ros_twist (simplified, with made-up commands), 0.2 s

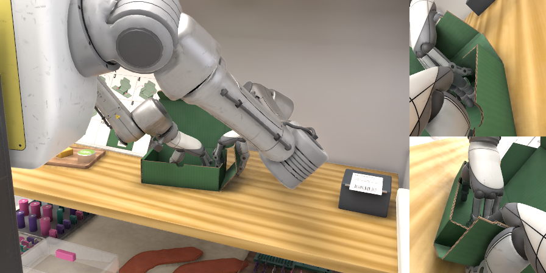R 627 -313 44, 2 3 -100, 32 95 4, 33, tips 15 30 132, 25 77 135, 7 82 135, -11 89 131. L 617 -195 19, 25 7 -97, -40 91 -4, 65, tips 12 -9 134, 22 -89 135, 7 -92 135, -11 -93 132. Base. Camera -566 -444 540, 93 16 -31, 18 -98 3

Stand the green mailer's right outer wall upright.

right_twist: {linear: {x: -0.004, y: -0.017, z: -0.006}, angular: {x: 0.29, y: -0.09, z: 0.01}}
right_gripper: {position: 0.018}
right_thumb: {thumb_x: 0.005, thumb_y: 0.012, thumb_z: -0.003}
right_index: {index_x: 0.001, index_y: -0.005, index_z: -0.004}
right_middle: {middle_x: 0.000, middle_y: 0.000, middle_z: 0.000}
right_ring: {ring_x: 0.000, ring_y: 0.000, ring_z: 0.000}
left_twist: {linear: {x: 0.000, y: 0.000, z: 0.000}, angular: {x: 0.00, y: 0.00, z: 0.00}}
left_gripper: {position: 0.065}
left_thumb: {thumb_x: 0.000, thumb_y: 0.000, thumb_z: 0.000}
left_index: {index_x: 0.000, index_y: 0.000, index_z: 0.000}
left_middle: {middle_x: 0.000, middle_y: 0.000, middle_z: 0.000}
left_ring: {ring_x: 0.000, ring_y: 0.000, ring_z: 0.000}
cmd_vel: {linear: {x: 0.000, y: 0.000}, angular: {z: 0.00}}
